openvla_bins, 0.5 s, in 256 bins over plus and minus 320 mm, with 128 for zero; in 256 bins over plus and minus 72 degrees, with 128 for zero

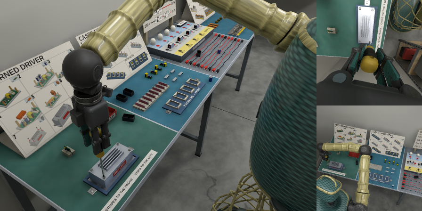R -171 100 685, -3 78 62, 73 44 -53, 31. Base. Camera 726, 3 -78 -62

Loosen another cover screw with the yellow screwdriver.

128 128 128 131 49 66 58 128 128 128
